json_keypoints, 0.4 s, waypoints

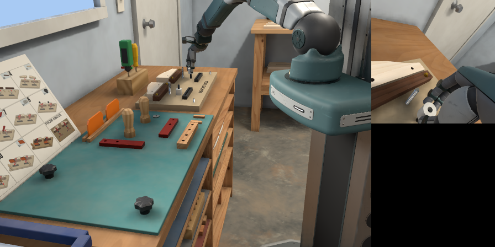R 208 -752 870, 15 -3 -99, -6 -100 2, 16, tips 15 30 124, 24 61 126, 7 60 125. Base. Camera 612 814 1284, -21 -90 -39, -97 24 -3
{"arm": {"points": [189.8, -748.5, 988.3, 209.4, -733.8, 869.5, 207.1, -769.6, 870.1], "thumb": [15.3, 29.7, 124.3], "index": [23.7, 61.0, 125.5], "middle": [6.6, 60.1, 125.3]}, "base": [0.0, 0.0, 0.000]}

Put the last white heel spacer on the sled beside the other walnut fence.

{"arm": {"points": [190.4, -748.6, 977.7, 209.8, -741.1, 859.1, 208.4, -762.0, 859.4], "thumb": [16.7, 40.7, 121.6], "index": [22.4, 53.7, 123.3], "middle": [6.1, 55.2, 123.1]}}
